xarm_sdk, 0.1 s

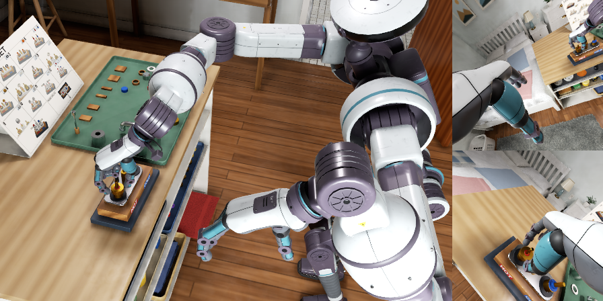R 796 308 948, 0 -1 -100, 98 19 0, 18, tips 12 32 153, 33 86 155, 9 55 87. L 451 679 1228, 1 0 -100, -100 0 -1, 119, tips 21 14 152, 30 -130 154, 6 -130 154. Camera 505 1171 1927, 0 -73 -68, -100 -6 6
right.set_servo_cartesian([796.4, 307.7, 947.6, -179.9, 0.3, 100.9])
right.set_gripper_position(131)
right.move_thumb(11.5, 31.6, 153.3)
right.move_index(33.0, 86.0, 154.9)
right.move_middle(8.5, 54.9, 87.1)
left.set_servo_cartesian([451.0, 679.0, 1228.5, -179.7, -0.2, -90.0])
left.set_gripper_position(850)
left.move_thumb(21.4, 13.5, 151.9)
left.move_index(29.9, -129.6, 153.6)
left.move_middle(5.8, -130.1, 154.5)

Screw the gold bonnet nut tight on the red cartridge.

right.set_servo_cartesian([796.3, 307.8, 947.7, -179.9, 0.3, 100.8])
right.set_gripper_position(29)
right.move_thumb(0.0, 42.8, 153.3)
right.move_index(43.5, 75.7, 154.4)
right.move_middle(8.5, 54.8, 87.1)
left.set_servo_cartesian([450.9, 679.0, 1228.5, -179.7, -0.2, -90.1])
